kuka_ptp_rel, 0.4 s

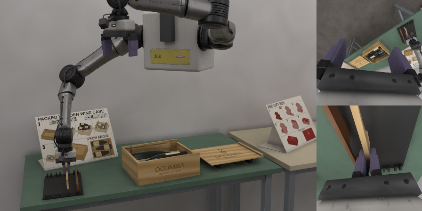R joints 42 51 -95 75 64 -42 -8, 395 -403 75, 1 0 -100, 72 -69 1, 8. L joints 105 22 -91 74 102 -98 52, 607 111 662, 0 0 -100, 0 -100 0, 94. Torso joints 695. Base. Camera 1602 873 748, -83 -52 -21, -52 85 -2

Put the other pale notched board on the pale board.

R: PTP_REL {A1 5.96, A2 8.96, A3 -0.21, A4 17.35, A5 -2.32, A6 -8.13, A7 6.34}
R: GRIP(0.5)
